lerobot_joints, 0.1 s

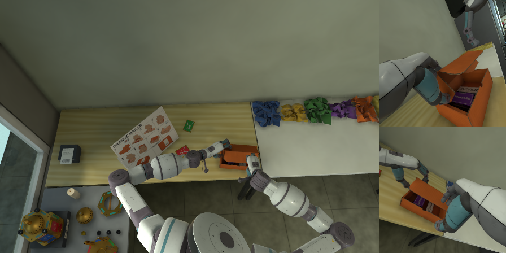R joints 75 50 -68 130 31 -79 64, 615 -91 1015, 14 3 -99, 97 20 14, 65, tips 21 16 153, 30 101 154, 6 101 154. L joints 66 54 -73 110 1 -15 73, 713 72 941, 40 -48 -78, -68 42 -60, 56, tips 21 -19 153, 29 -96 155, 6 -94 154. Torso joints 513. Base. Camera -18 67 2578, 45 15 -88, 29 -96 -1
{"right_j1.pos": 75.1, "right_j2.pos": 49.5, "right_j3.pos": -67.9, "right_j4.pos": 130.5, "right_j5.pos": 31.1, "right_j6.pos": -79.4, "right_j7.pos": 63.9, "right_grip.pos": 54, "right_thumb_x.pos": 21.2, "right_thumb_y.pos": 15.6, "right_thumb_z.pos": 152.8, "right_index_x.pos": 29.8, "right_index_y.pos": 100.8, "right_index_z.pos": 154.4, "right_middle_x.pos": 5.9, "right_middle_y.pos": 100.7, "right_middle_z.pos": 154.5, "left_j1.pos": 66.0, "left_j2.pos": 53.7, "left_j3.pos": -72.7, "left_j4.pos": 109.8, "left_j5.pos": 0.6, "left_j6.pos": -15.0, "left_j7.pos": 73.1, "left_grip.pos": 47, "left_thumb_x.pos": 20.5, "left_thumb_y.pos": -18.7, "left_thumb_z.pos": 152.8, "left_index_x.pos": 29.5, "left_index_y.pos": -96.4, "left_index_z.pos": 154.7, "left_middle_x.pos": 5.7, "left_middle_y.pos": -94.4, "left_middle_z.pos": 154.3, "t1.pos": 513.4, "forward.pos": 0.0, "left.pos": 0.0, "turn_left.pos": 0.0}

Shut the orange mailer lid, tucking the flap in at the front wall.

{"right_j1.pos": 78.5, "right_j2.pos": 45.1, "right_j3.pos": -67.5, "right_j4.pos": 122.7, "right_j5.pos": 38.9, "right_j6.pos": -80.7, "right_j7.pos": 59.9, "right_grip.pos": 61, "right_thumb_x.pos": 21.3, "right_thumb_y.pos": 11.1, "right_thumb_z.pos": 152.8, "right_index_x.pos": 29.8, "right_index_y.pos": 104.8, "right_index_z.pos": 154.4, "right_middle_x.pos": 5.9, "right_middle_y.pos": 104.7, "right_middle_z.pos": 154.4, "left_j1.pos": 64.0, "left_j2.pos": 53.4, "left_j3.pos": -71.1, "left_j4.pos": 109.8, "left_j5.pos": -2.8, "left_j6.pos": -14.7, "left_j7.pos": 74.4, "left_grip.pos": 46, "left_thumb_x.pos": 21.5, "left_thumb_y.pos": -19.0, "left_thumb_z.pos": 152.9, "left_index_x.pos": 29.5, "left_index_y.pos": -93.5, "left_index_z.pos": 154.5, "left_middle_x.pos": 5.7, "left_middle_y.pos": -94.4, "left_middle_z.pos": 154.2, "t1.pos": 513.4, "forward.pos": 0.2, "left.pos": 0.1, "turn_left.pos": 0.0}
